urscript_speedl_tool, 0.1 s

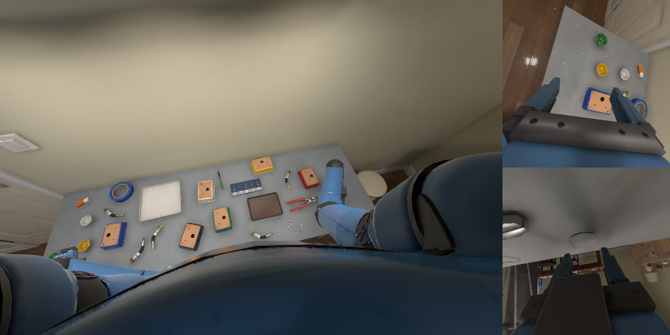R 422 870 258, 13 71 -69, 98 0 18, 56. L -656 736 9, -57 82 9, -27 -29 92, 94. Base. Head -11 60. Camera 910, 0 87 50, 100 0 0

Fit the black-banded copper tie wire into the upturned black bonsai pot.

speedl(in_tool([0.021, -0.002, 0.025, 0.00, 0.00, 0.00]), a=5) # right
rq_move(104) # right
speedl(in_tool([0.000, 0.000, 0.000, 0.00, 0.00, 0.00]), a=5) # left
rq_move(0) # left
set_base([0.000, 0.000, 0.00])
set_head([0.00, 0.00])
